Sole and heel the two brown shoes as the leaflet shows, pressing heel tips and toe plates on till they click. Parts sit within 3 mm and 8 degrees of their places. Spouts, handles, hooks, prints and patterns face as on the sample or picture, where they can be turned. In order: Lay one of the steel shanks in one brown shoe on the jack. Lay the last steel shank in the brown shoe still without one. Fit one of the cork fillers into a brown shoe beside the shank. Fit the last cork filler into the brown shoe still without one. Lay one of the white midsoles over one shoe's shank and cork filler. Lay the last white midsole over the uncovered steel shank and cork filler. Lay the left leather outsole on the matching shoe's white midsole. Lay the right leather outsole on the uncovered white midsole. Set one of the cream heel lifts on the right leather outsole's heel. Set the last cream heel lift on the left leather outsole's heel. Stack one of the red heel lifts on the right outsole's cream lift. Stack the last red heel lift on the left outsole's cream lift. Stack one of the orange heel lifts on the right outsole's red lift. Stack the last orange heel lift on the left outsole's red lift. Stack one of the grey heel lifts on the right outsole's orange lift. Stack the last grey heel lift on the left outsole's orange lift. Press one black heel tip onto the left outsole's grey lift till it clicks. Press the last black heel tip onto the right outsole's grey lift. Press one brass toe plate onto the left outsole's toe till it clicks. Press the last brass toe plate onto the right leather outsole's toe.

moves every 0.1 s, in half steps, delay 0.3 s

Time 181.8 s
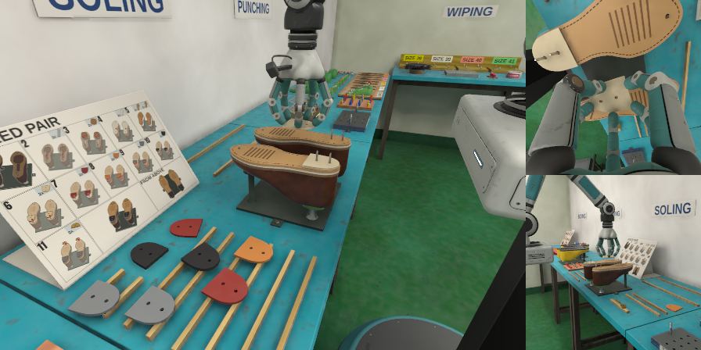C528 R521548415500600500510500600052t500469646i537489646m523529646r480527646l461487646e590419374

R540502506
R524500505
R510500503
hold
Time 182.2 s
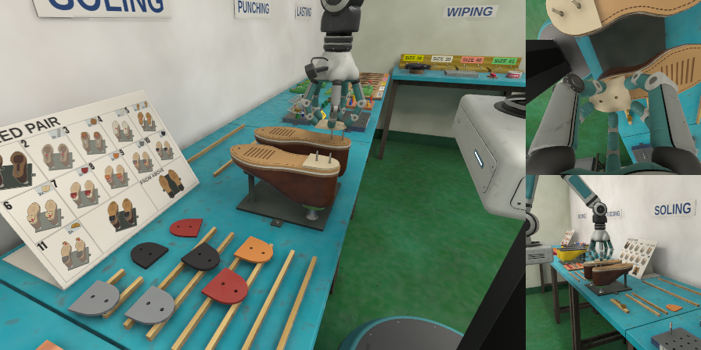C528 R542549418500600499510501599052t500469646i536489646m523529646r480527646l461487646e598416371

hold
hold
hold
hold
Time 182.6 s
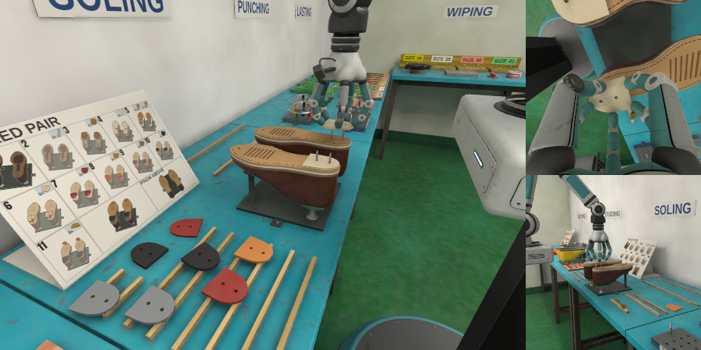C528 R545550418501600499510500599052t500469646i536489646m523529646r480527646l461487646e600416371

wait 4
R500500503
R501502506
R501504506503498500500
R502506504
R502508501
R502508501
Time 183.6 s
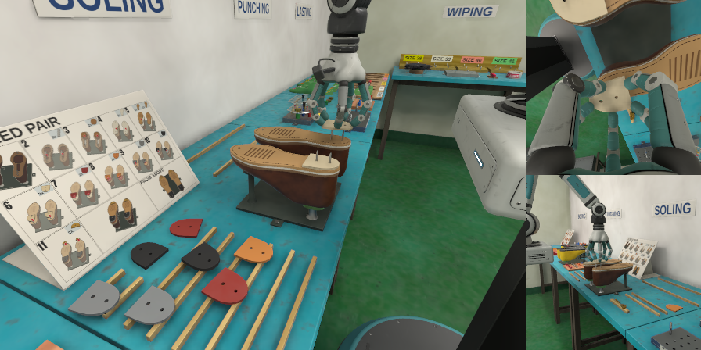C528 R545550419501600500510500599052t500469646i536489646m523529646r480527646l461487646e599416371

R502510501
R502514501
R502520501
R502524501
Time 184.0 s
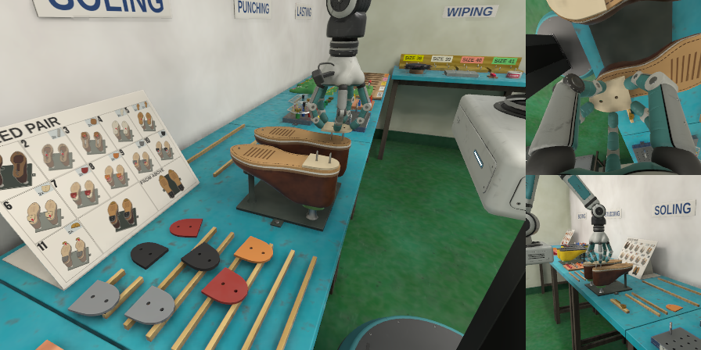C528 R545552419501600501510499600052t500469646i536489646m523529646r480527646l461487646e598417372

R503522500
R503520500
R501512498
R500504500
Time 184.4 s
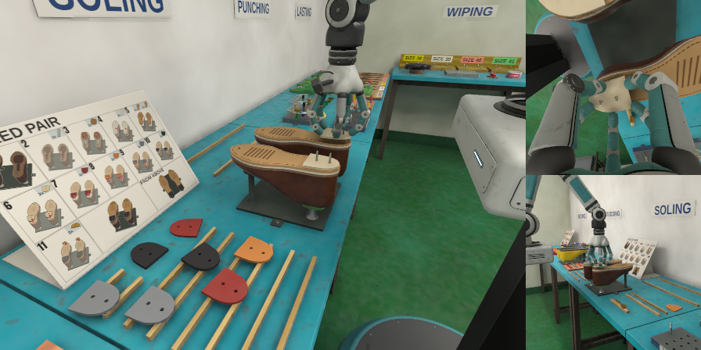C528 R545557420501600501510499600052t500469646i536489646m523529646r480527646l461487646e595417374

R502500501
hold
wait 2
Rt500498500i499499500m499500499r500500499l502501499
Rt500491501i503498501m502504500r496506501l499500500
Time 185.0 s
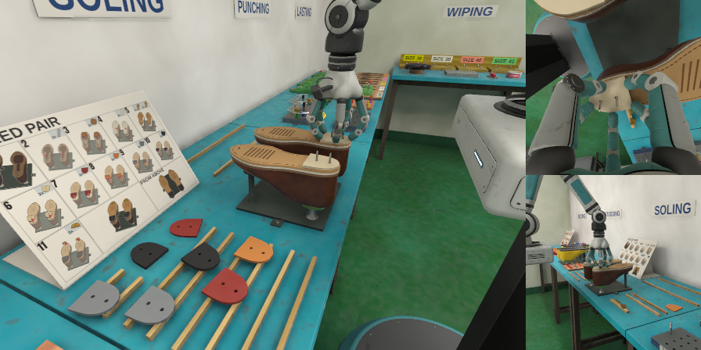C528 R545559419501600501510499600052t500469646i536489646m523529646r480527646l461487646e593418376

Rt500486501i507497501m504507500r493510501l496499500
Rt500487501m504507501
Rl495499500
hold
Rl499500500
hold
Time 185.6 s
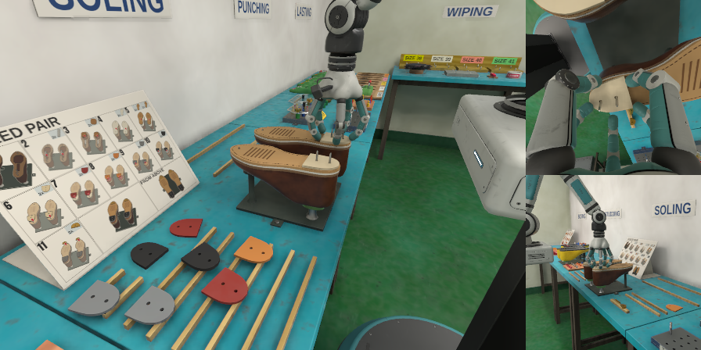C528 R545559419501600501510499600070t500457647i541487646m526535646r475534646l458486646e593418376

hold
R501492498
R500482497t500502500i498500500m498498500r501499500
R492468487499498502500t500504500i496501500m497497500r502497500l504501501
R482458473499496502500t500504500
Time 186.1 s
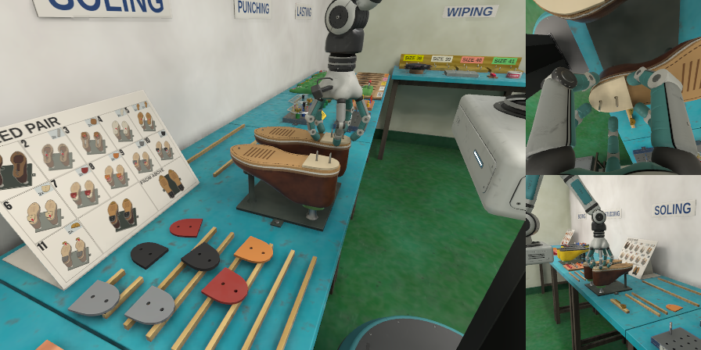C528 R545559419501600501510499600075t500454647i543486647m527537647r473536646l456486646e593418376

R469460451500492500500t500501500i499500500m499499500r501500500l501500500
R454468433500490500500t500505499i494502499m496494499r504495499l506502499
R443482418498488499500t500501500i499500500m500499500r501499500l502500500
R437492409497486500500
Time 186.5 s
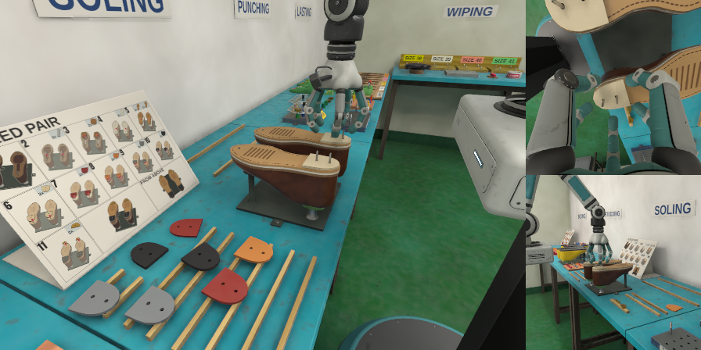C528 R542552415500600500508499600068t500458647i540487646m524534647r475534646l459487647e597417372

R437502406499484502500l499500500
R435508408499486502500i502500500
R437516409497486500500i501500500r499501500
R439524410497486500500m500501500
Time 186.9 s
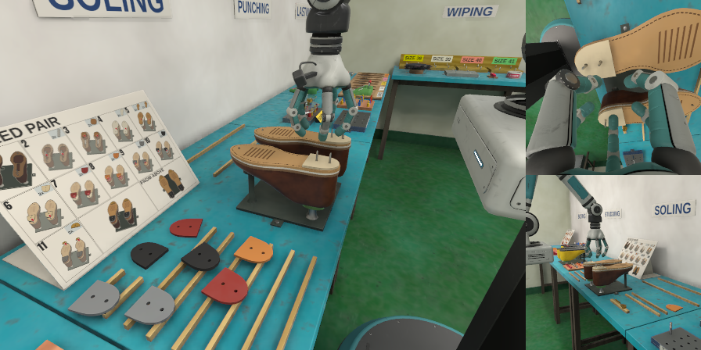C528 R529549397501600501498499600065t500459646i538487646m524532647r476533646l461487647e597416367

R439534413499486502500
R441542414499486502500
R441550417499486502500
R445554419496488502500
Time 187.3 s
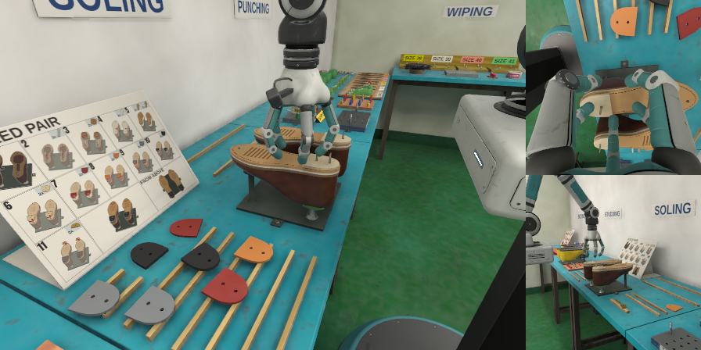C528 R515553378501600501488499599066t500459647i539487646m524533647r476533646l461487646e588418365

R445558422496488502500
R445560422499488502500
R446562420499486502500
R449560423499488502500
